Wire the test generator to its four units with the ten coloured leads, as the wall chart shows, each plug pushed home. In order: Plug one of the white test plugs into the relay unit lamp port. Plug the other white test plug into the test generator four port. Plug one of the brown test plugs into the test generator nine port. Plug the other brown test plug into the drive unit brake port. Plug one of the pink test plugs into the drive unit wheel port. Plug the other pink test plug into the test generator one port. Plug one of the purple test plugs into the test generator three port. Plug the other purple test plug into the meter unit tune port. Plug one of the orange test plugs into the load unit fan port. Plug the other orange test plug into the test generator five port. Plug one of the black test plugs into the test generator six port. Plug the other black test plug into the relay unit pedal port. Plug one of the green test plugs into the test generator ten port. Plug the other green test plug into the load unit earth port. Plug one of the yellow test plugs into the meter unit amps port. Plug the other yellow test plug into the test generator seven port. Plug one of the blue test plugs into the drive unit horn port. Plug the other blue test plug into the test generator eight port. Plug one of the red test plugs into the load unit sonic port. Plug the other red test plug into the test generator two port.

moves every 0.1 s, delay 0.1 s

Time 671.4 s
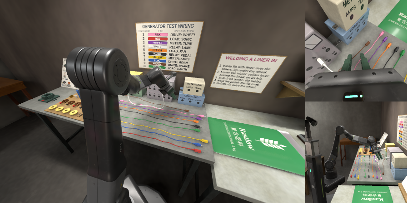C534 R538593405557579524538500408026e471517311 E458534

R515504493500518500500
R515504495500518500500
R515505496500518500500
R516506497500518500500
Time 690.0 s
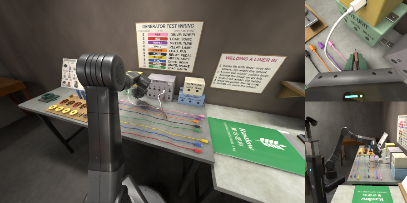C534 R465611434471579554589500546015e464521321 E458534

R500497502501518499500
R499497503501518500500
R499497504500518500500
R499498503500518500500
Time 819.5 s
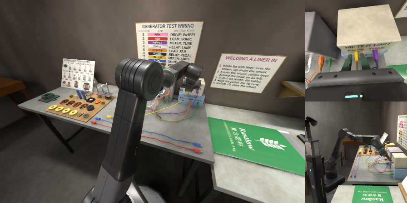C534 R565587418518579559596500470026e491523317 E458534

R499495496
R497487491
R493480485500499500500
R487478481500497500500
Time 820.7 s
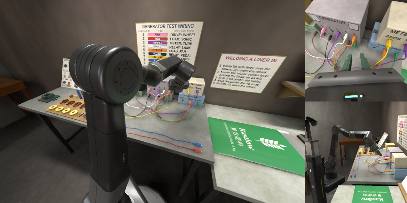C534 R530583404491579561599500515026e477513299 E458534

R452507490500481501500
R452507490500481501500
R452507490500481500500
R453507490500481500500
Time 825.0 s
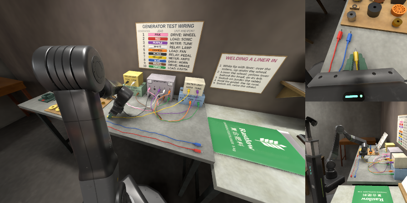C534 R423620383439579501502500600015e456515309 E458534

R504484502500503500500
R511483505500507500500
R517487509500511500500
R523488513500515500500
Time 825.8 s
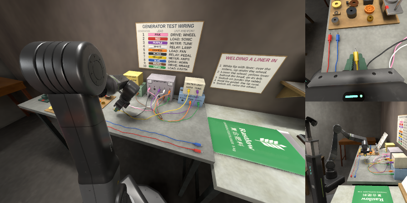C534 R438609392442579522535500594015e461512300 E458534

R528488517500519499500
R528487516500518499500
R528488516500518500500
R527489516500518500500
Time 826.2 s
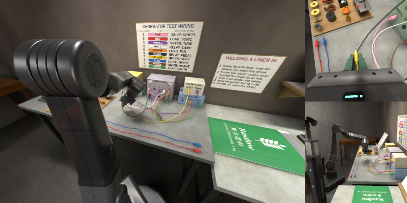C534 R451603400451579536560500580015e462512298 E458534

R528489515500518500500
R528489516501519500500
R528490516501519499500
R528490515500518499500
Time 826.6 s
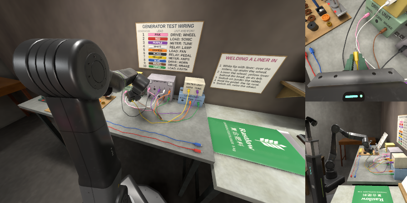C534 R463599407462579549580501560015e463511297 E458534

R528490515500518500500
R528491516500518500500
R528491516500518499500
R528491515501519499500
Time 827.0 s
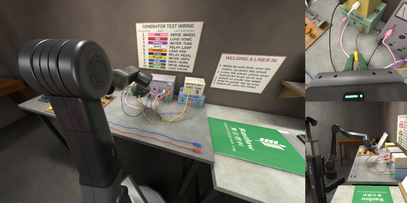C534 R475595414477579557593501537015e464512299 E458534

R528491515501519499500
R529492515500518500500
R528494515500518500500
R526498515500518499500
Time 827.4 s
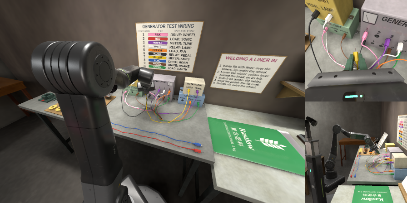C534 R488592422494579561600501509015e465513303 E458534

R523504514501518499500
R518518513501518500500
R512529510500517500500
R506534508500513500500
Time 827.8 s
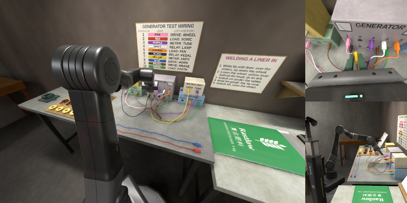C534 R498599428512579560598500479015e465516312 E458534

R502533506501509500500
R501527504500505499500
R501520502500502499500
R501511500
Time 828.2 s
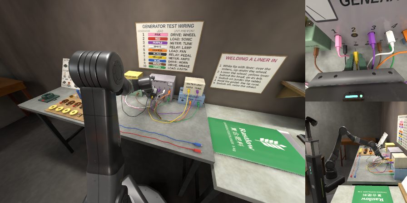C534 R499611431518579559596500471015e465520319 E458534

hold
hold
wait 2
R502501501
R504502502
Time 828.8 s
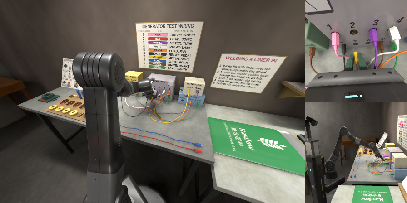C534 R499612431518578559596500471015e465520320 E458534

R504502504
R503501505
R502500505
R502500505
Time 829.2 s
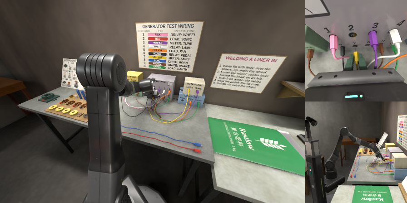C534 R500612434518578559596500471015e466521322 E458534

R502500507
R503500508
R503500508
R504500510
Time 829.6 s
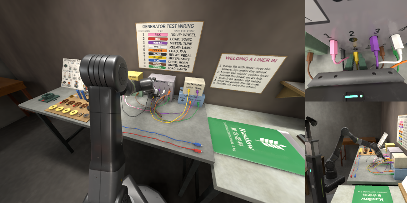C534 R501612437518579559596500471015e467522325 E458534

R504500509
R504501510
R503501508
R503501506
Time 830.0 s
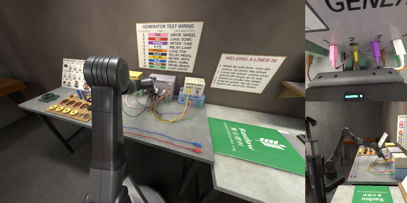C534 R502612438518580558596500471015e467523327 E458534

R502501502
R501501498
R500501498
hold
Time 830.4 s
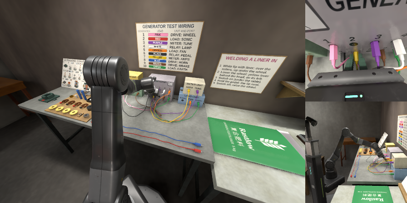C534 R502612438518579559596500471015e467523325 E458534

hold
R500499499500500500500
hold
hold
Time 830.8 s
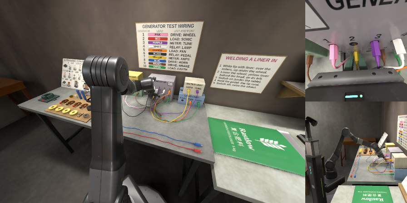C534 R501612438518579559596500471015e467523325 E458534

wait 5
R499499499500500500511
hold
hold
hold
hold
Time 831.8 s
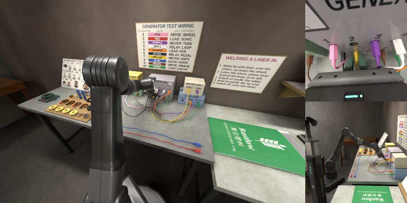C534 R501612438518579559596501471026e466523325 E458534

hold
R500498498
R499492492
R497484486
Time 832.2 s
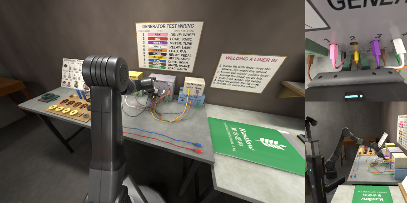C534 R501611437518579559596500471026e466522323 E458534

R495475481
R493469478
R490464474
R488465472499498500500
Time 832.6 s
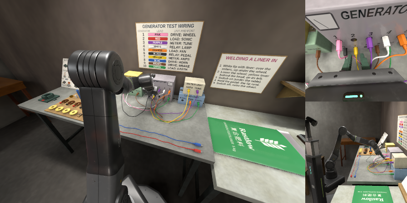C534 R499600429518578559596500471026e464516310 E458534

R483475475499494500500
R478488481500490500500
R472497483500486500500
R468501482500483500500
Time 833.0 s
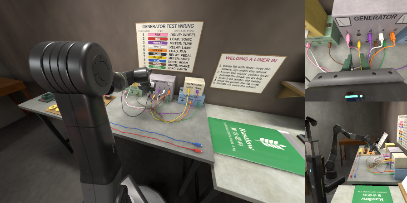C534 R489591418509579561599500485026e462512298 E458534

R466503481500482500500
R465503482500482500500
R465503482500482500500
R466503481499481500500
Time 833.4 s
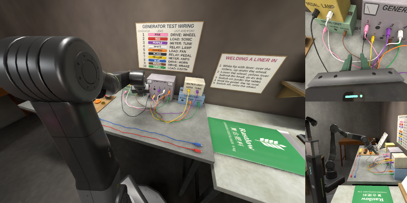C534 R474593410493579562599500512026e461510290 E458534

R466503481499481500500
R466503482500482501500
R466503482500482501500
R465502482500482500500
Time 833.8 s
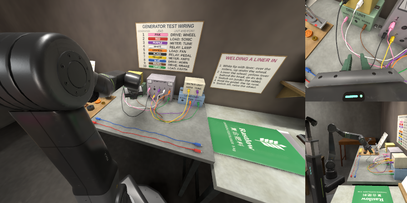C534 R461594403478579558593500536026e460509285 E458534

R465503481500482500500
R466504481500481500500
R467503481499481501500
R466503481499482501500
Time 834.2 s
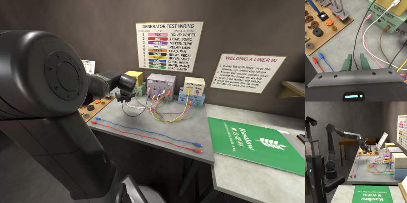C534 R446596395463579549580499560026e460509282 E458534

R466503481500482500500
R466503481500482500500
R466503481500482500500
R466503481500481500500
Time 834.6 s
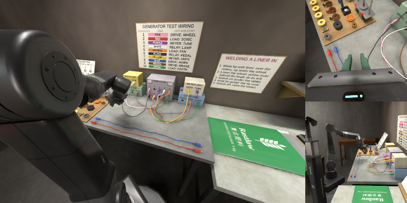C534 R431597387451579538561499580026e459509281 E458534

R467503481499481501500
R468505482499483501500
R470511485500486500500
R474516489500489500500
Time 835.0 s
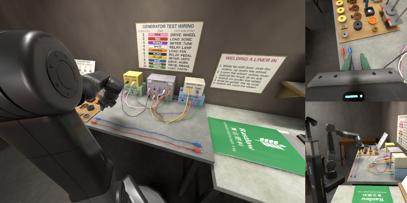C534 R415601378443579522535500594026e458509284 E458534

R482518495500493500500
R490516499
R495508500
hold
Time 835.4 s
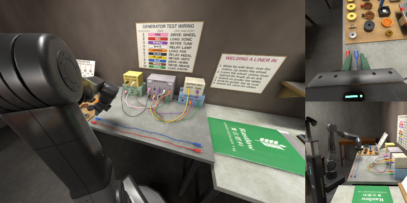C534 R410607377441579518529500596026e456510288 E458534

hold
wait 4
R501500499
hold
hold
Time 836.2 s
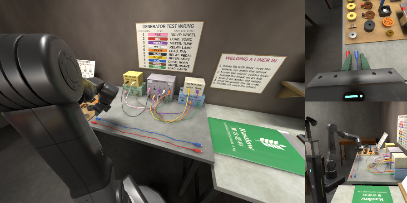C534 R410607377441579518529500596026e456510288 E458534

R499501500
R495507501
R491514502
R491521502
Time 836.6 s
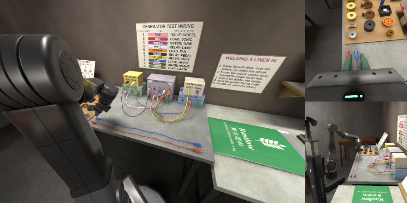C534 R409609377441579518529500596026e455510291 E458534

R493524502
R496521501
R499516500
R500508499
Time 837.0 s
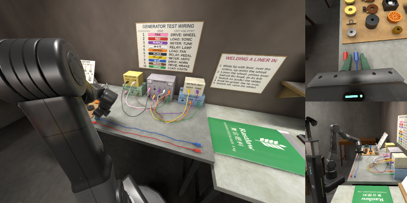C534 R406619378441579518529500596026e452512297 E458534

hold
hold
R500499499500500500474
hold
hold
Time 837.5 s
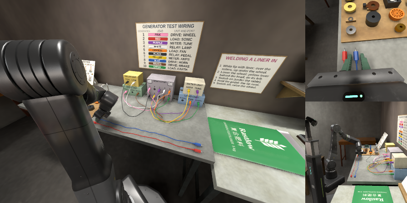C534 R406620378441579518530500596026e452512298 E458534

hold
hold
hold
R500498500
R501491501500501500500
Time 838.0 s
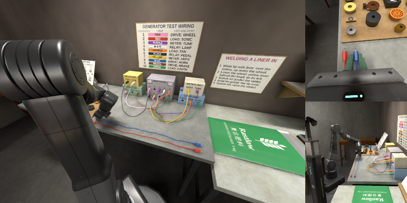C534 R406619378441579518530500595015e452512297 E458534

R503484504500503500500
R507483510500507500500
R511486517500511500500
R514486524500515500500
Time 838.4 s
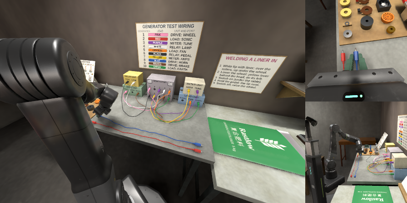C534 R409613383443579524539500592015e454511294 E458534

R517484528501518500500
R518483529501519500500
R518483529500519500500
R518483530500519500500
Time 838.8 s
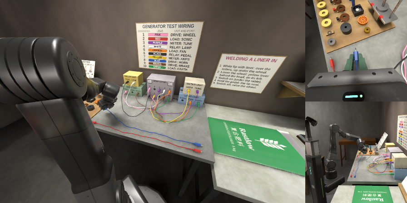C534 R418605397453579540565501576015e454511294 E458534

R519484529500519500500
R519483529501519500500
R518483529501519500500
R518483529501519499500
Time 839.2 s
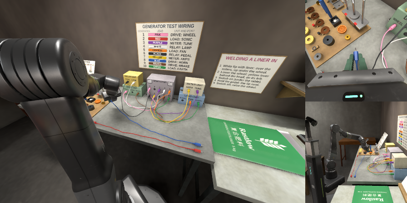C534 R425599409464579550582501557015e454511296 E458534

R519484529500519499500
R519484529500519500500
R519484528501519500500
R518484528501519500500
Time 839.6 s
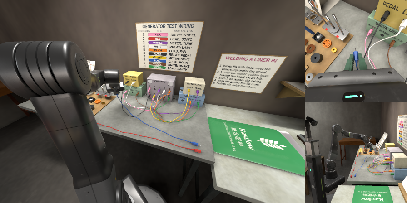C534 R433592422481579558595500531015e452513301 E458534

R518484528501519500500
R519484528500519500500
R519484528500518500500
R517488526501517499500
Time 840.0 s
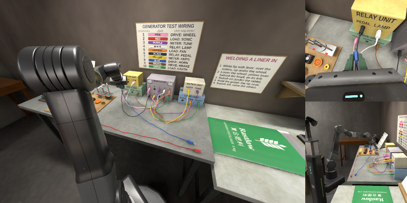C534 R441586435497579561600501504015e450516310 E458534

R515495523501517499500
R512511518500515500500
R508526513500512500500
R505534509501509500500
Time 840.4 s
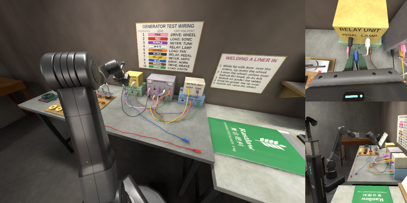C534 R446590443512579560598500481015e448521320 E458534

R503537505501508500500
R502537503500506500500
R502534503500505500500
R503527502
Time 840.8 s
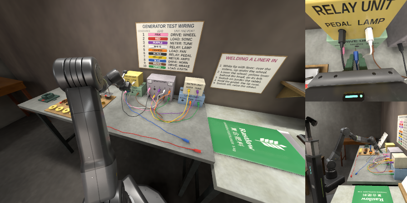C534 R448606446518579559596500471015e446525327 E458534

R503520500
R502509499
R501502499
hold
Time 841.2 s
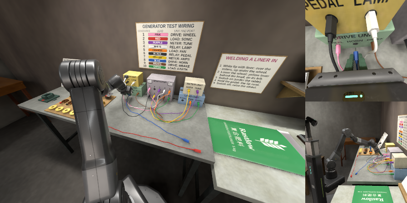C534 R448612447518579559596500471015e446527329 E458534

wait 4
R500498498
hold
hold
hold
R501499503
